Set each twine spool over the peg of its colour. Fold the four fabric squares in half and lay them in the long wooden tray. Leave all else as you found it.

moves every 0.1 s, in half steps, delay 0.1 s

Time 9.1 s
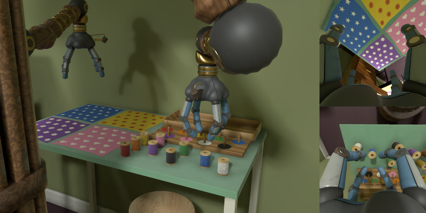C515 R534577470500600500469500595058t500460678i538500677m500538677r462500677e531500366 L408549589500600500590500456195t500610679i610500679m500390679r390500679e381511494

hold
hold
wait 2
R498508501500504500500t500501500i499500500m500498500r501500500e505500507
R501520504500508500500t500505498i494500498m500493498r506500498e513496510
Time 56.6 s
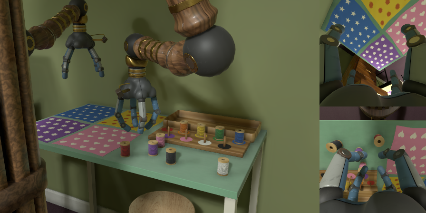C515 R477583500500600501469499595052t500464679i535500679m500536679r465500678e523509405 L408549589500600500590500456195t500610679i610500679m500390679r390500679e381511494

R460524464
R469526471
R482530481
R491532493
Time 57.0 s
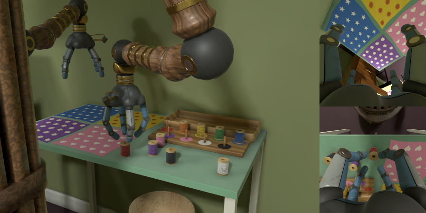C515 R468588492500600501469500595052t500464679i535500679m500536679r465500678e522510402 L408549589500600500590500456195t500610679i610500679m500390679r390500679e381511494

R497534497
R499536496
R499522496
hold
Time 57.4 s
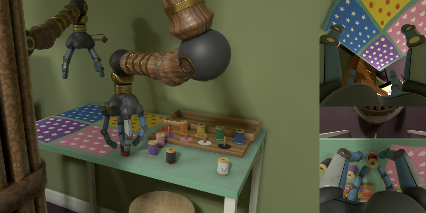C515 R467597491500600500469500595052t500464679i535500679m500536679r465500678e520510402 L408549589500600500590500456195t500610679i610500679m500390679r390500679e381511494

hold
R502498499
Rt500502500i497500500m500497500r502500500
Rt500508500i491500500m500491500r507500500
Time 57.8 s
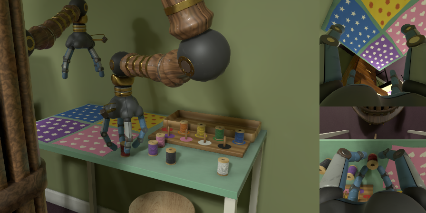C515 R467597491500600500469500595051t500464679i535500679m500535679r465500678e520510402 L408549589500600500590500456195t500610679i610500679m500390679r390500679e381511494

Rt500512500i488500500m500488500r511500500
Rt500512500i487500500m500487500r511500500
Rt500505500i494500499m500494499r510500500
Rt500499500i494500499m500499499r501500500
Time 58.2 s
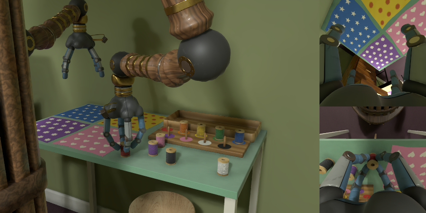C515 R467597491500600500469500595031t500475680i524500680m500526680r474500680e520510402 L408549589500600500590500456195t500610679i610500679m500390679r390500679e381511494

Rt500505497i493500496m500491495r506500496
Rt500510495i486500493m500485493r512500493
Rt500514493i482500490m500480490r518501490
hold
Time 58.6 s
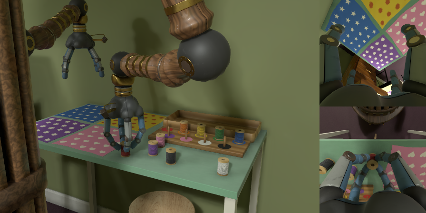C515 R467597491500600500469500595030t500475679i523500679m500525679r475499678e520510402 L408549589500600500590500456195t500610679i610500679m500390679r390500679e381511494

hold
R499476498r517500491
R499454498
R500448500
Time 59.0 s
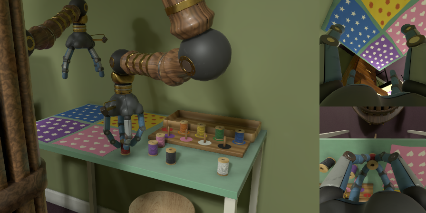C515 R467594491500600500469500595029t500476678i523500679m500524679r475500678e521510402 L408549589500600500590500456195t500610679i610500679m500390679r390500679e381511494

R503450501e501500502
R507458508
R510466515
R519470531
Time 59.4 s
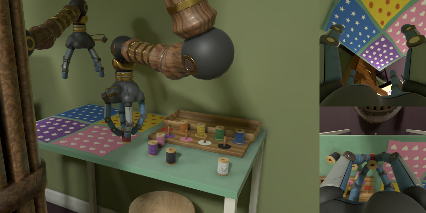C515 R469584493500600500469500595029t500476678i523500679m500524679r475500678e522510402 L408549589500600500590500456195t500610679i610500679m500390679r390500679e381511494

R531474546
R540478557
R546482566
R546490566
